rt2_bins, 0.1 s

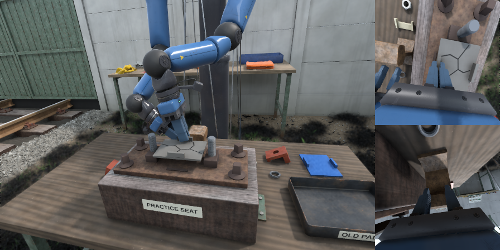R 375 -52 113, -1 79 -62, -100 -1 0, 37. L 529 9 200, 0 26 -96, 100 1 0, 7. Base. Camera 1072 192 486, -87 -27 -40, -27 96 -7

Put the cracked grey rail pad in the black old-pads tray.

0 128 128 128 128 128 128 155 127 136 141 128 128 128 255 128 128 128
